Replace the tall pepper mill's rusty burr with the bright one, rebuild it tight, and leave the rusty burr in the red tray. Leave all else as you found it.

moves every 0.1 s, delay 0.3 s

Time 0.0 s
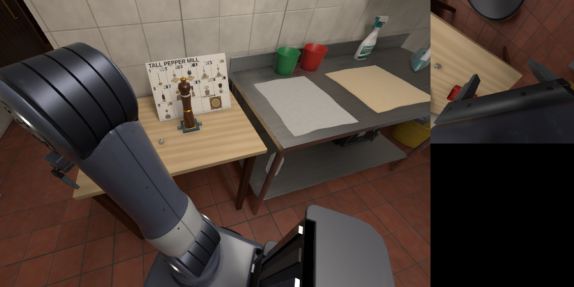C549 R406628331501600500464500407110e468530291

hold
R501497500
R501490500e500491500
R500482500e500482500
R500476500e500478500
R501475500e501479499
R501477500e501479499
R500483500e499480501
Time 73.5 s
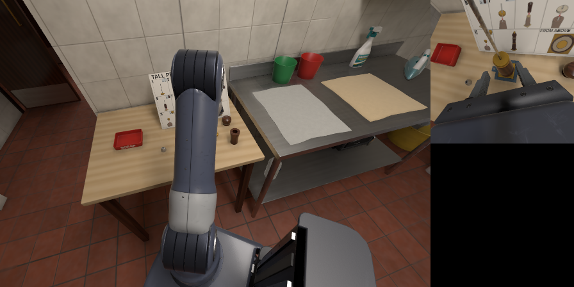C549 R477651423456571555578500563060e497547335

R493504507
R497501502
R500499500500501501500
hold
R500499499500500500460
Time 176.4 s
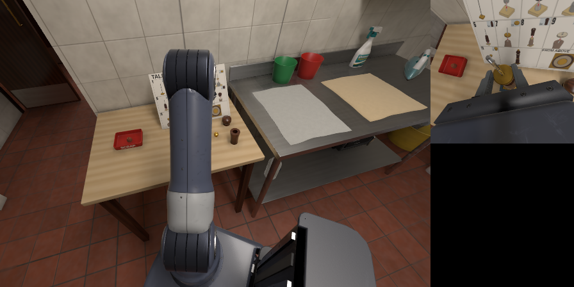C549 R470644432455571555578501563042e493547334

R500510499
R500503499
hold
hold
R500501499500500500518
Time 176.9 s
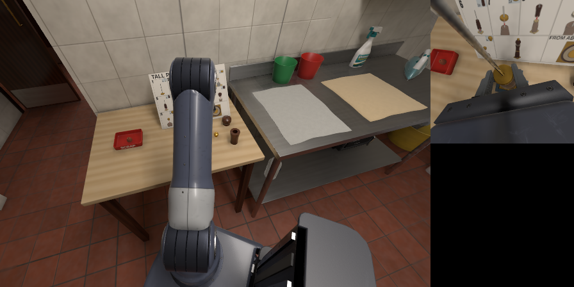C549 R471657432456571555578500563042e493554342

hold
hold
hold
hold
hold
R503496495
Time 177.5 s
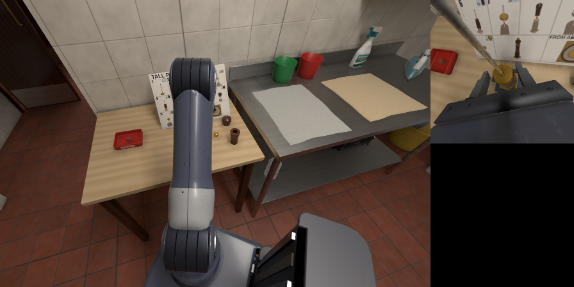C549 R471657432456571555578500563060e493554342

R509492488
R517488480
R525487475
R534491476500500500506
R542499480
R548504484
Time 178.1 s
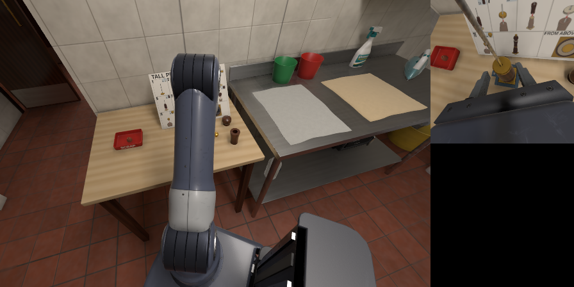C549 R476653426456570555578500563060e496550338

R551506486
R551508486
R550509486
R550510486
R550513486
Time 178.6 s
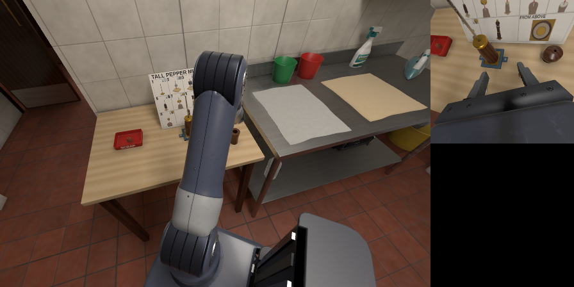C549 R501654416455570555578500563066e508548332

R549517486
R547521486
R539520488
R529516492499501499500
R517510495
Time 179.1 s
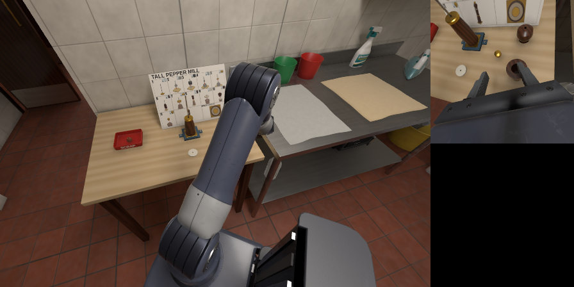C549 R528662408455570555578501563066e524553332

hold
R500501499
hold
hold
hold
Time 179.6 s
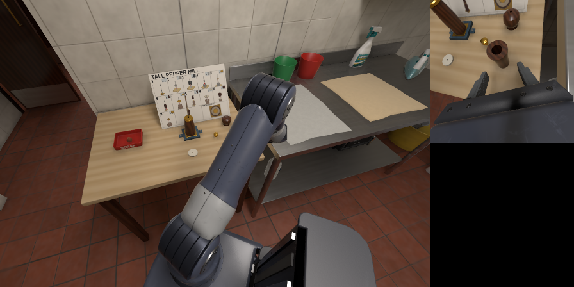C549 R539668405456571555578500562066e533559332

hold
R498499500
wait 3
R495506505501499500500
R490514511
R486520515
R485521516
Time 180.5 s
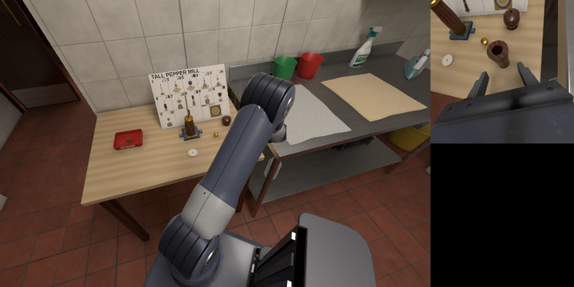C549 R539668405456571555578500562066e533559332

R485521517
R486520516
R490514511
R494508505
R497503502
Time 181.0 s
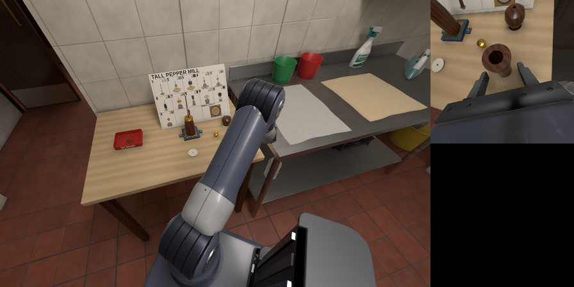C549 R532678413455571555578500563066e532568340

hold
hold
R500499499500500500460
R500499499500500500460
R500499499500500500460
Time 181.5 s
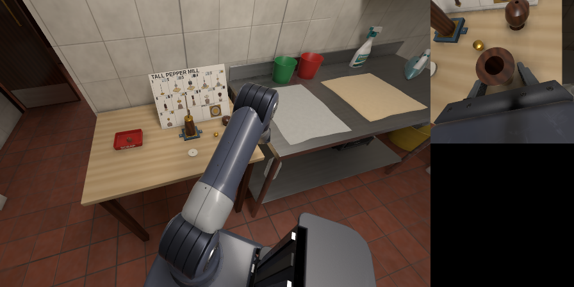C549 R529683417455570555578500563066e531572344

R499499499500500500460
R499499499500500500460
R499499500500500500490
R500499500500500500490
R500500499500500500490
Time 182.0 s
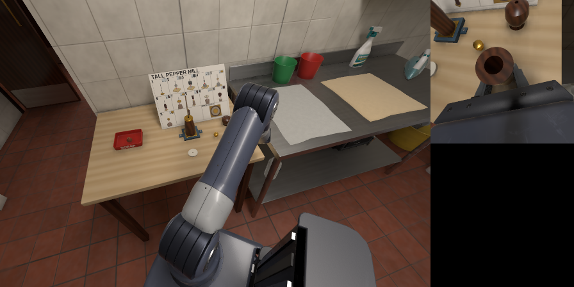C549 R530683416455571555578500563043e531571344

hold
R499499499
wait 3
R499489500
R497476500
R489465502
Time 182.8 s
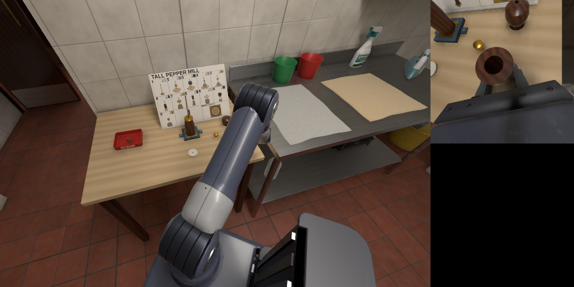C549 R530683416455571555578500563042e531571344

R480458504
R472457506
R467459508
R464461509
R464461508
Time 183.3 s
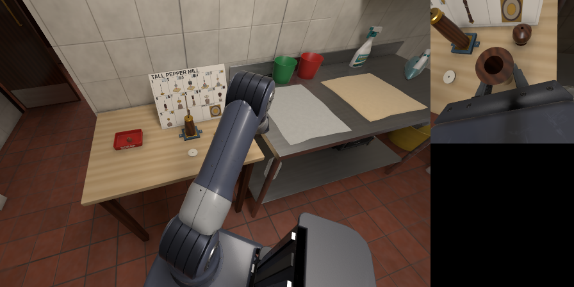C549 R524666418456571555578500563042e525562339

R465461508
R465461508
R464460508
R465460508
R465460509
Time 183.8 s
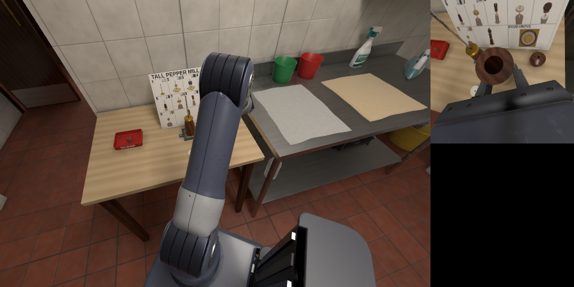C549 R503643424456571555578500563042e508546331

R465461509
R465461508
R466463507
R473470505
R481479504
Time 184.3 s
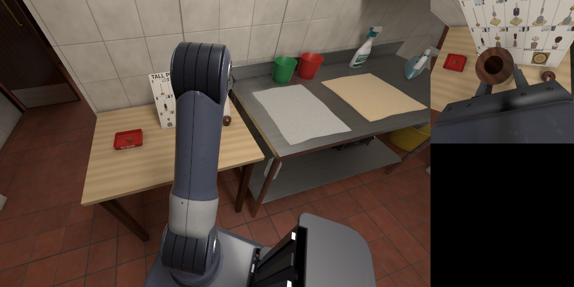C549 R485624428456571555578500563042e499541325

R491489502
R497496500
hold
hold
hold
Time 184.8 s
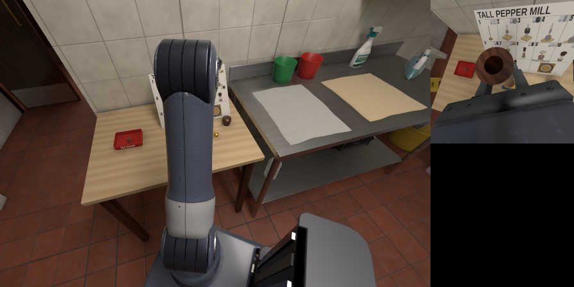C549 R475612431456571555578500563042e494538321

hold
hold
R501500499
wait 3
R492500502
R485502504501500500500
R487507503
R494511500
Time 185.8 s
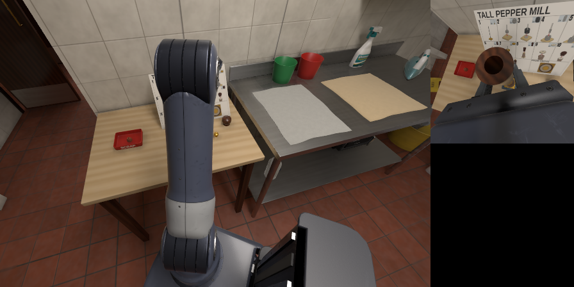C549 R475612431456571555578500563042e494538321

R498511499
R500509499
R500505499
hold
hold
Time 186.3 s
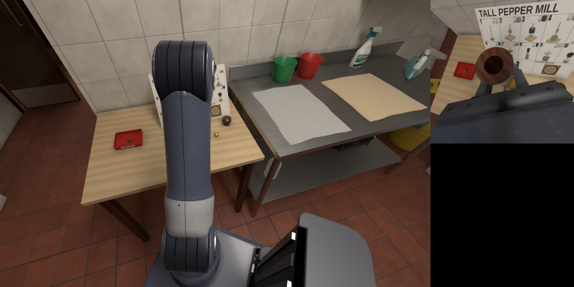C549 R470616432456570555578500563042e493539323

R500509499
R500522499
R500536500
R500545500
R500548499
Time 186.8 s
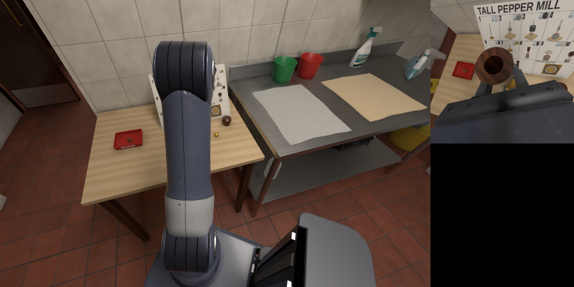C549 R470619432456570555578500563042e493540325

R500545499
R500538499
R500530499
R500519499
R500510499
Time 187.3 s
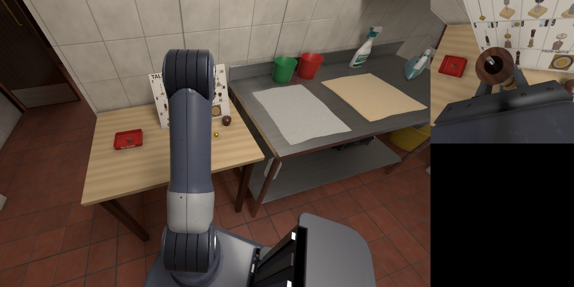C549 R470643432455570555578500563042e493548335

R500503499
hold
hold
R500501499500500499524
hold
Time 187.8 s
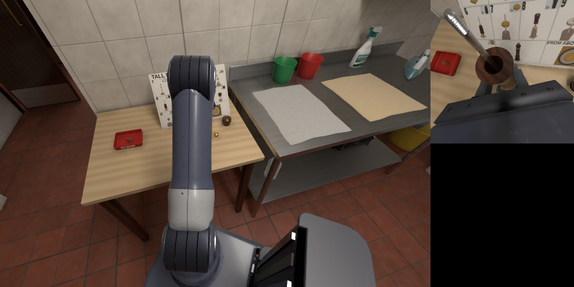C549 R470652432455570556578500563042e493552340

hold
hold
hold
hold
R503496495
R509490488
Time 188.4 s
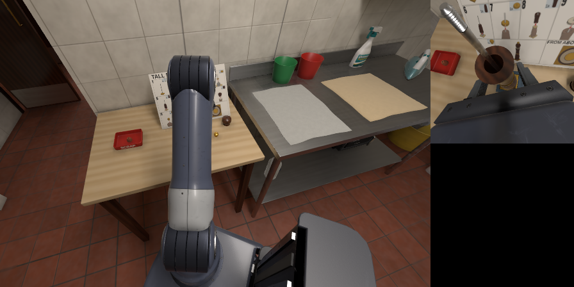C549 R470653432456571555578499563066e493552340

R516485480
R519483474
R517492470
R510509468499500500500
R504524466
